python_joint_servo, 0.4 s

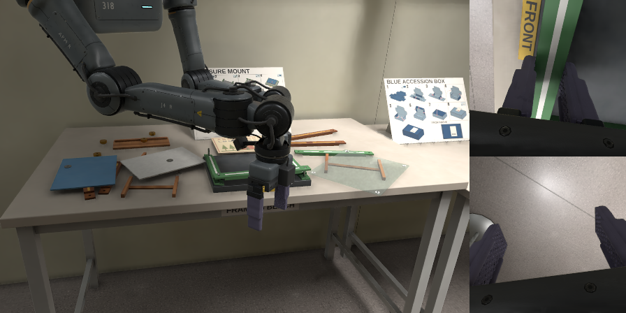R joints 34 -6 -8 58 -10 -93 22, 609 -134 98, 1 0 -100, 5 100 0, 94. L joints 10 1 -21 88 33 -97 33, 469 160 56, 1 1 -100, -70 71 0, 27. Torso joints 559. Base. Camera 902 -735 485, -50 79 -37, 84 54 3
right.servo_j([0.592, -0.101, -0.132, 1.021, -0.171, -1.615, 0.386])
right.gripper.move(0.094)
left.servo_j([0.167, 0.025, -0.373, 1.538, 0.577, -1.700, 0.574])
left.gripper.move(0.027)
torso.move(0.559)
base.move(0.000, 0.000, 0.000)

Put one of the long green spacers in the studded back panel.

right.servo_j([0.591, -0.101, -0.131, 1.023, -0.172, -1.616, 0.385])
left.servo_j([0.245, 0.043, -0.433, 1.457, 0.570, -1.800, 0.624])
left.gripper.move(0.001)
